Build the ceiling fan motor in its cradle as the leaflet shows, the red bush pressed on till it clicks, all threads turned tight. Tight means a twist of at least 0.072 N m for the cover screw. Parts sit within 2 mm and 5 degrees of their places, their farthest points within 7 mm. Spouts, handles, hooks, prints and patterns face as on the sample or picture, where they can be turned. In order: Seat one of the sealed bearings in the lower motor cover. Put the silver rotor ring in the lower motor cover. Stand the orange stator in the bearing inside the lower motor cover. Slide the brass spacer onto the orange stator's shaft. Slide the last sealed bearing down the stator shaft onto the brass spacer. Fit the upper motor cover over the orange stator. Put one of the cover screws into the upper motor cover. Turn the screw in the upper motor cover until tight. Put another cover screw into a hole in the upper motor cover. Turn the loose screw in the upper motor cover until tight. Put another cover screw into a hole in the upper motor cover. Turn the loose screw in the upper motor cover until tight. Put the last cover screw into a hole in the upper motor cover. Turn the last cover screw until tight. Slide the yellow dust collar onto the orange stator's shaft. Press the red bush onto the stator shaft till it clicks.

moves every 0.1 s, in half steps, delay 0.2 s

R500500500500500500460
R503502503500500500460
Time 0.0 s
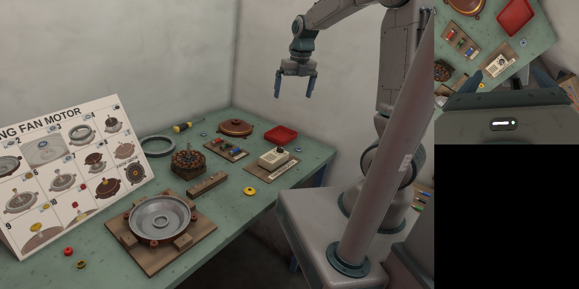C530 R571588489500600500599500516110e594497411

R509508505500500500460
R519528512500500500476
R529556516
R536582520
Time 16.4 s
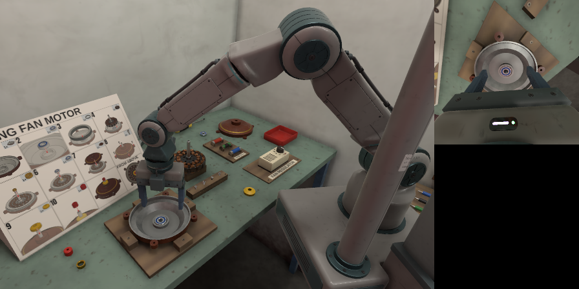C530 R470631397500600502600500496088e541522380

R529486612510484501500
R525492614511484500500
R518494615513484501500
R509494616511484500500
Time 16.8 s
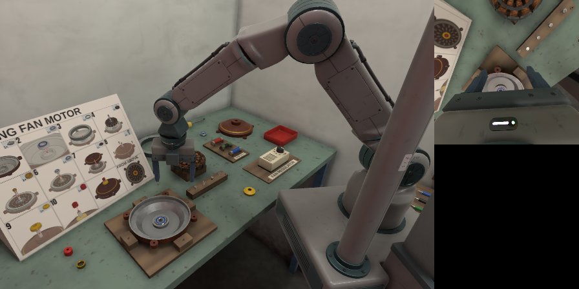C530 R476627420499600509600501507088e544519389

R501494616510484501500
R488494615511486502500e483518542
R478496614511486502500e480524542
R465496610511484502500e474534545
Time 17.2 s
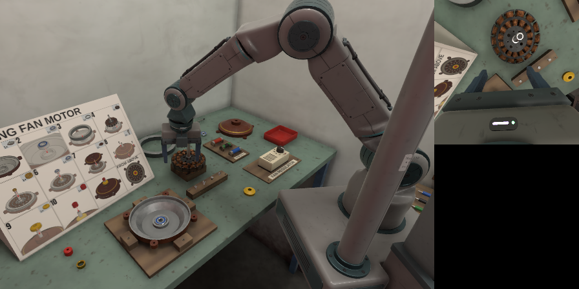C530 R476626443497599516598500518088e542520398

R454494608510484504500
R441494601510484504500
R434494594511486505500
R428500591511486505500
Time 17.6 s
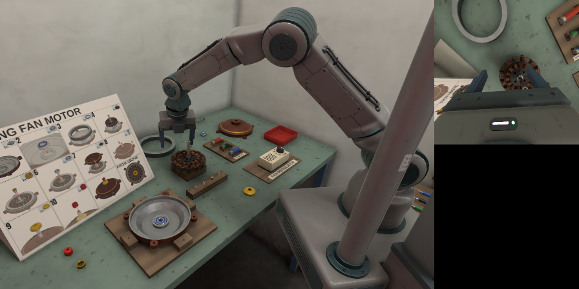C530 R467624465493597523596500529088e537528408

R425504589511484505500
R426518587510484504500
R430536580510486504500
R444558563507488504500
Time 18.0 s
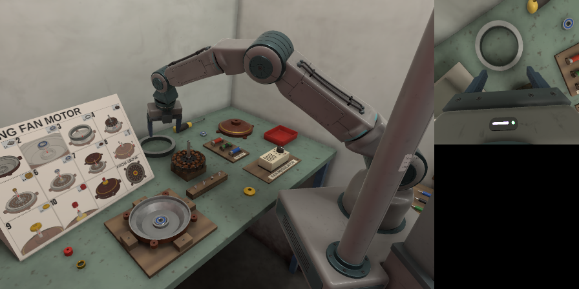C530 R453625483488595529592500539088e529544420

R462570544506492505500
R479560522
R492542506
R499520499
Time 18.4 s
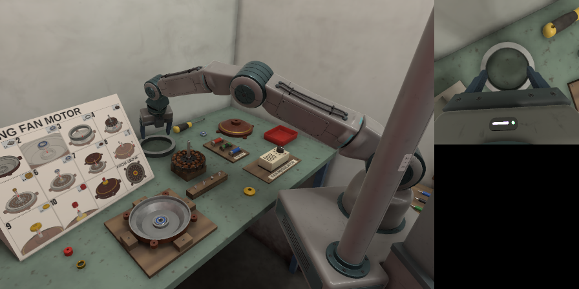C530 R444637494484594532590500544088e525562428

hold
R500500500
hold
hold
R501504499
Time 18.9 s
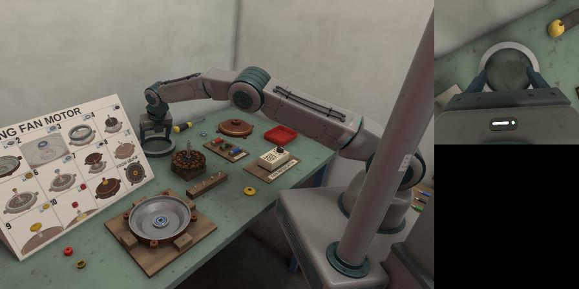C530 R444640493484593532590501544088e524563428

R504508498
R506510497
R506510497500498497500
R504510498
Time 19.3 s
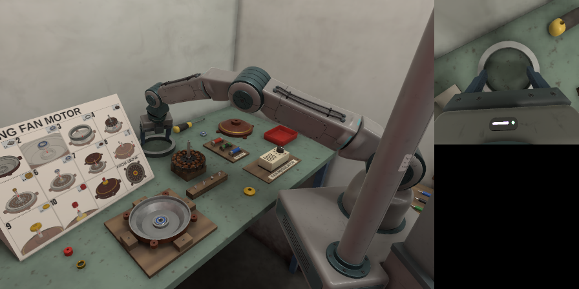C530 R444641493484593532590501544088e524563428

R503510500500500500500
R503510500
R500510500
R500512500
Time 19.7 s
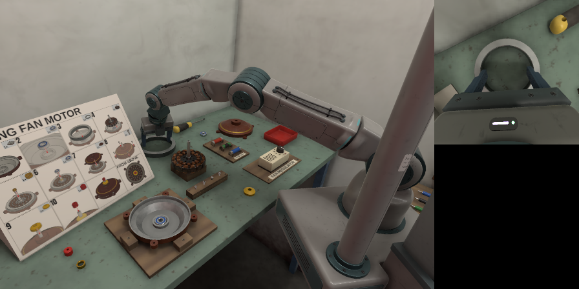C530 R445643493484593532590500544088e524563428

R500512500
R501512499
R501510499
R500506500
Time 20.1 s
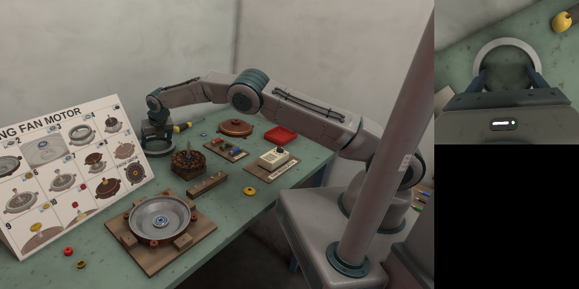C530 R445646493484593532590500544088e524564428

R500502500
hold
hold
R500498500500500500522
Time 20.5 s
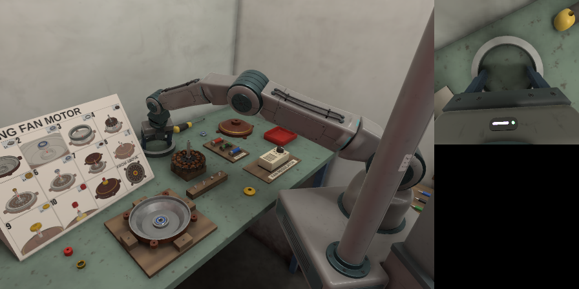C530 R445647493484593532590500544088e524565428

R500496500
hold
R500496500
R500494500
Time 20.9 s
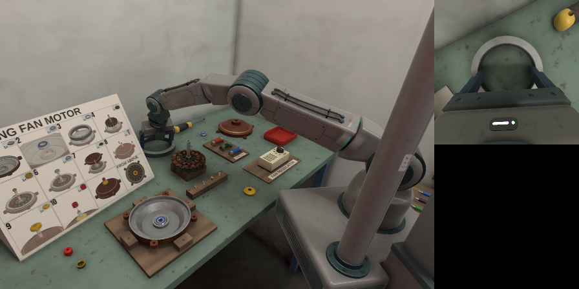C530 R445647493484594532590500544102e524565428

R500492500
R500482500
R501468499
R503436497
R507410490
R509390478
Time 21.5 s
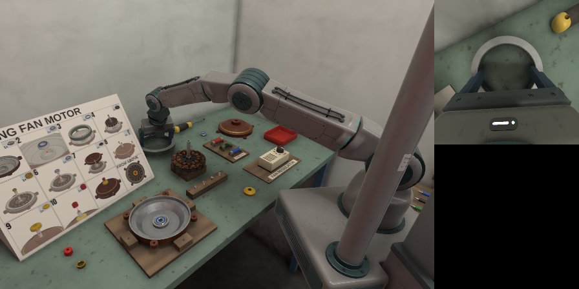C530 R445642493484594531590500544102e524562428

R517388464
R524396446
R535410428
R543434411
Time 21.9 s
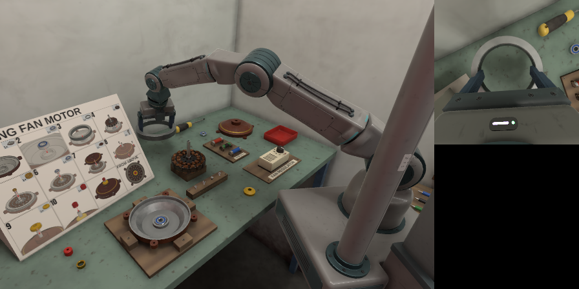C530 R448621486484594532590500544102e529545421

R548456402
R551476397501500499500
R549484392e539434418
R545488388
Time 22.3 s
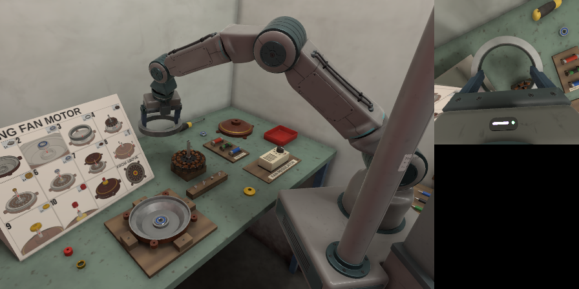C530 R456612470484593532590500544102e535531411

R538490387
R533492386
R528490386
R520490382
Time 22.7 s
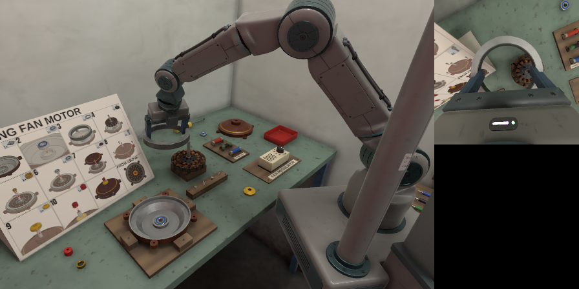C530 R465611445484593532590500544102e545517392

R515490382
R509492382
R503494382
R502502384
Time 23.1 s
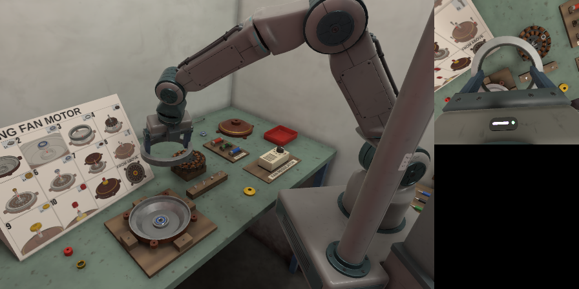C530 R468610421484593532590500544102e551513380

R502516387
R503542398
R499566414
R501582441
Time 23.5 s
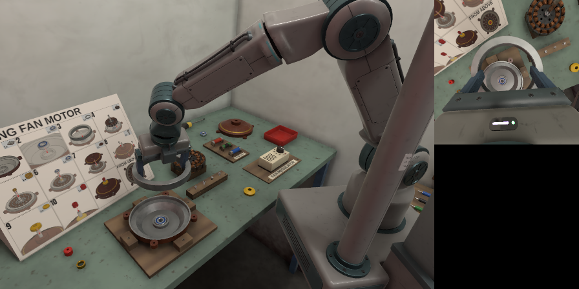C530 R468612401484593532590500544102e553513372

R502584463
R504566484
R503542494
R501514499
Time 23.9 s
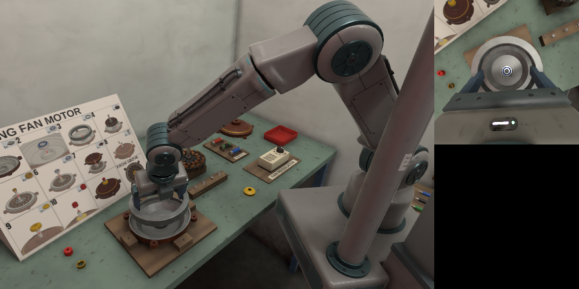C530 R468631389484594532590500544102e546522363

hold
R500494500
hold
hold
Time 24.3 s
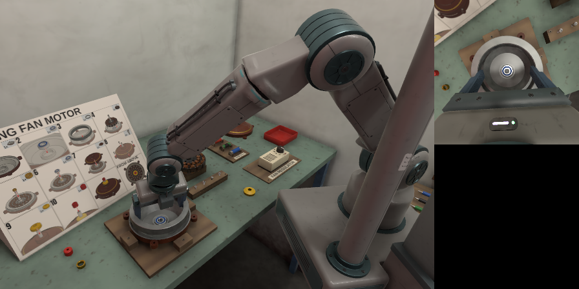C530 R468633389484594532590500544102e545523363

R503494500
hold
R503496500
R500500500
R500504500
R500506500
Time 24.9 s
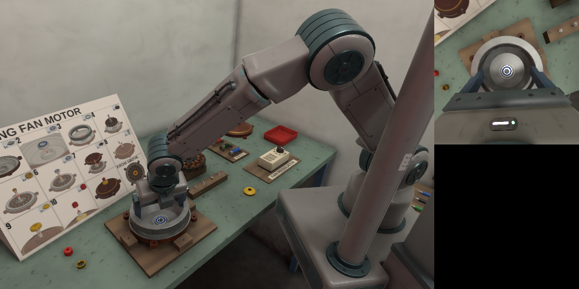C530 R468634389484594532590500544102e544523363

R503506500
R503504500
R503504500
R501504499
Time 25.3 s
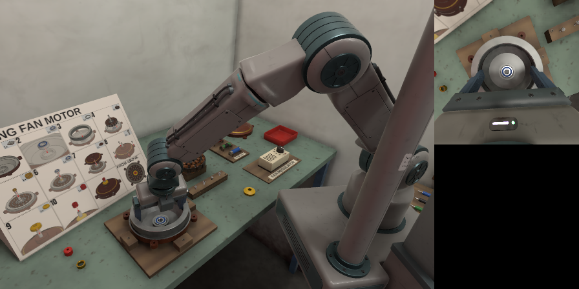C530 R468636389484594532590500544102e544525362

R501504499
R500504500
R501504501
R503504500
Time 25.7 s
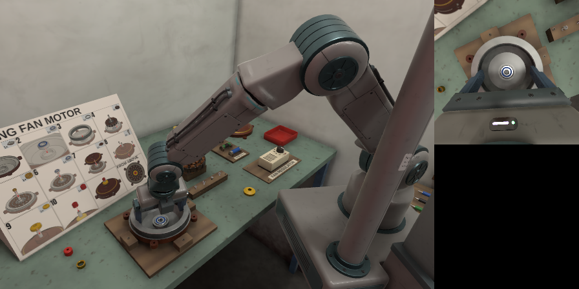C530 R468638389484594532590500544102e543526362

R503504500
hold
hold
hold
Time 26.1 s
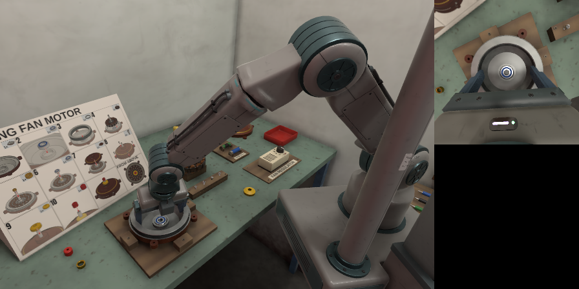C530 R468639389484594531590501544102e542526362

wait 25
R501502499501500499490
R501502499501500499490
R500500500503500500490
R500498503501500501460
R501498501500500500461
hold
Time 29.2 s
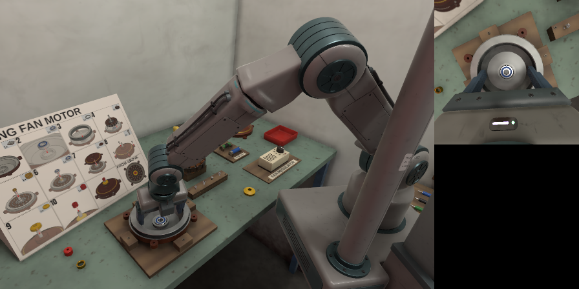C530 R468639389484593532590500544068e542526361

R499496499
R500484500
R502470507
R507458531499500499500
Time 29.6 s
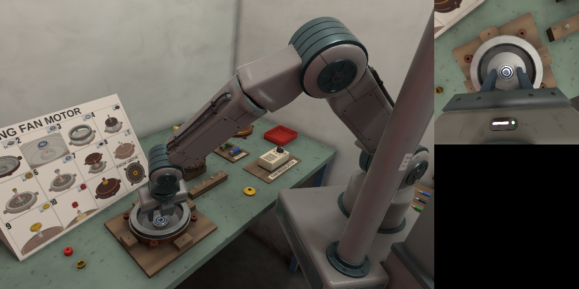C530 R468638389484593532590500544044e543526362

R512456560494500497500
R517464590489500495500e509468572
R522474605483500492500e504474589
R523480610481500491500
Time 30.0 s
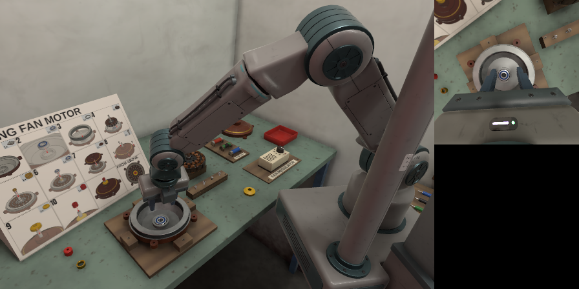C530 R470630397485594530590500544044e546520371

R522482611481500491500
R522484611481500491500
R522484611481500491500
R522482611481500491500
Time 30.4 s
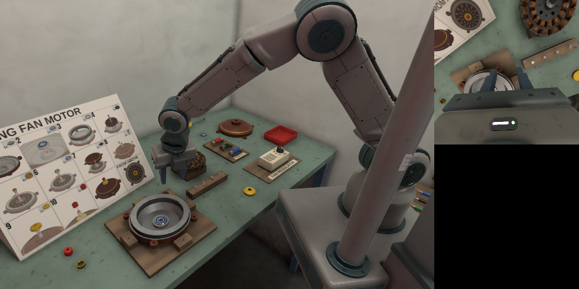C530 R474626420491598518589500545044e546517390

R522482608483500492500
R522484603486500492500
R518486591487500493500
R513490568
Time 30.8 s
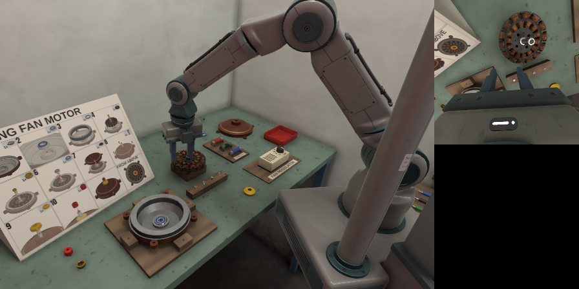C530 R479623442498600505589500545044e546518407

R507494542
R503496517
hold
hold
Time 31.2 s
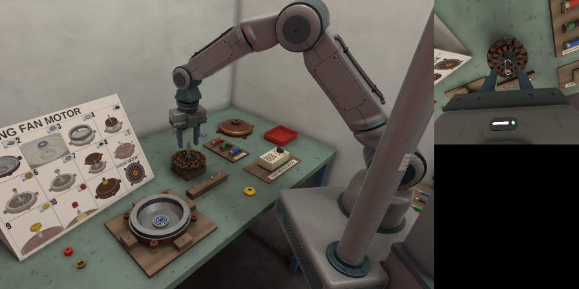C530 R481621454500600501589500545044e546520413

R500500500
R500502500500502500486
R499514501
R499528501
R501542501
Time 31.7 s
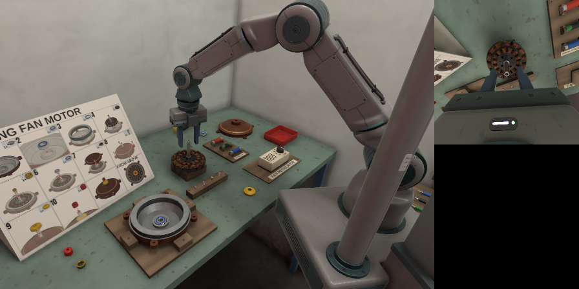C530 R481621455500600501590499544030e546521414

R501548501497500500500
R501542501
R501528501
R500512500
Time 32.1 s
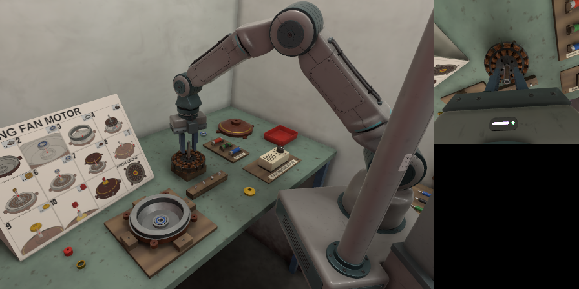C530 R481630455500600500590500544030e543524416

hold
R500500500
hold
hold
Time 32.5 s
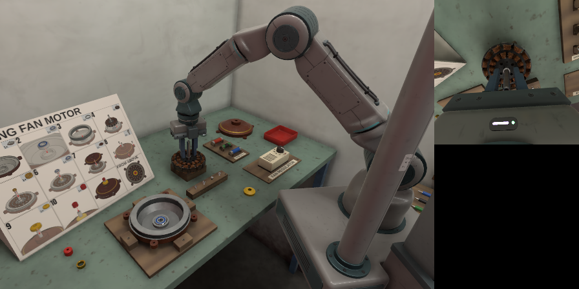C530 R481632455500600500590500544030e542525416

R500500500500500500470
hold
hold
hold
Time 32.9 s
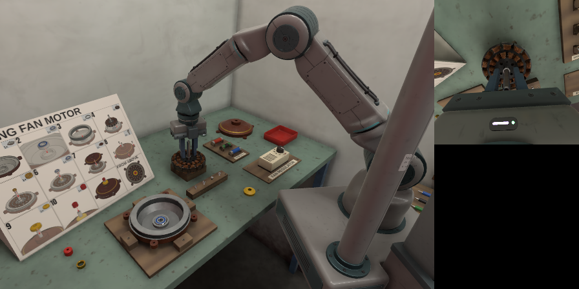C530 R481632455500600500590500544013e542525416

hold
R500492500
R500480500
R498456493
R497430483
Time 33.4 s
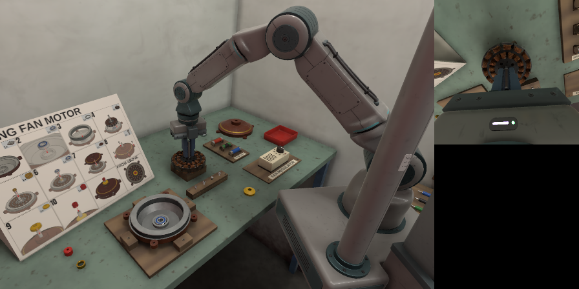C530 R481632455501600499590500544012e542525416

R492426456e521466460
R485438425
R480460399
R478472392
